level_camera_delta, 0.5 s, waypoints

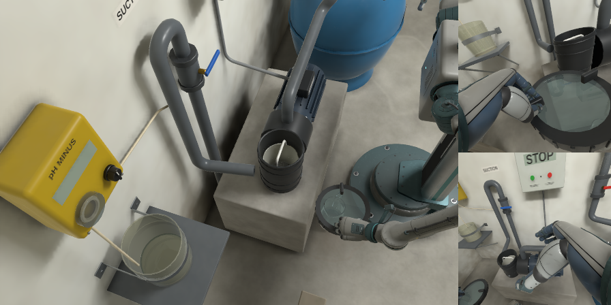R 453 863 1047, -41 68 -60, -85 -6 52, 93, tips 15 -10 122, 21 103 119, 4 105 123, -13 105 119, -28 101 98. L 247 1339 488, -9 92 37, 97 17 -17, 6, tips 14 -35 122, 20 -57 122, 3 -54 124, -13 -54 120, -27 -53 107. Camera 1975, -10 85 52, 99 12 0

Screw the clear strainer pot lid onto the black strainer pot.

R500500500 L472405542502487503494t498469484i500516495m502522486r500500500l500500500
